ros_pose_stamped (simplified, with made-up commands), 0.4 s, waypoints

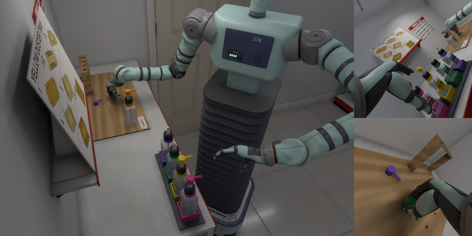R 166 -651 32, 1 0 -100, -24 -97 0, 16, tips 13 24 104, 18 53 106, 3 52 105. L 481 98 225, 20 -51 -84, -24 80 -54, 81, tips 13 10 103, 18 -85 105, 4 -89 105. Base. Camera 1042 192 879, -68 -34 -65, -46 89 1
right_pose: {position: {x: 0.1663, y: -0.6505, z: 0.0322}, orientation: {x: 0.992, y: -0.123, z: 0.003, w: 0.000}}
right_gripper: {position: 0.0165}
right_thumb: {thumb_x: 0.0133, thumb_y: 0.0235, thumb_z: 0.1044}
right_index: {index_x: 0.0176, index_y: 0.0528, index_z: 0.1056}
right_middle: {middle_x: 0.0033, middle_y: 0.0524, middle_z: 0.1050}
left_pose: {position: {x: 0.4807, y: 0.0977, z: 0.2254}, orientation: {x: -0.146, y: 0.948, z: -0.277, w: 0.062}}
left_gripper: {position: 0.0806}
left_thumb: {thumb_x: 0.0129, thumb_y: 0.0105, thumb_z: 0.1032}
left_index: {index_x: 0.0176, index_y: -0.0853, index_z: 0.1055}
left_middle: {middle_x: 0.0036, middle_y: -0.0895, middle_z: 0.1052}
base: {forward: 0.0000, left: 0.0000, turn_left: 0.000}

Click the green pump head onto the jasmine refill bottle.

right_pose: {position: {x: 0.1658, y: -0.6397, z: 0.0258}, orientation: {x: 0.990, y: -0.139, z: -0.003, w: 0.003}}
right_gripper: {position: 0.0020}
right_thumb: {thumb_x: 0.0142, thumb_y: 0.0352, thumb_z: 0.1013}
right_index: {index_x: 0.0171, index_y: 0.0449, index_z: 0.1034}
right_middle: {middle_x: 0.0035, middle_y: 0.0486, middle_z: 0.1034}
left_pose: {position: {x: 0.4805, y: 0.0976, z: 0.2254}, orientation: {x: -0.145, y: 0.948, z: -0.277, w: 0.062}}
left_thumb: {thumb_x: 0.0127, thumb_y: 0.0103, thumb_z: 0.1033}
left_index: {index_x: 0.0178, index_y: -0.0890, index_z: 0.1040}
left_middle: {middle_x: 0.0041, middle_y: -0.0887, middle_z: 0.1051}
